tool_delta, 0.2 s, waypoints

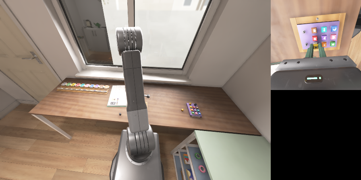R 21 691 503, 0 100 -1, -9 -1 -100, 17. Base. Camera 739, 0 70 72, 100 0 0

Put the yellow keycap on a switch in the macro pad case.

R500500507501499500483 B500500500
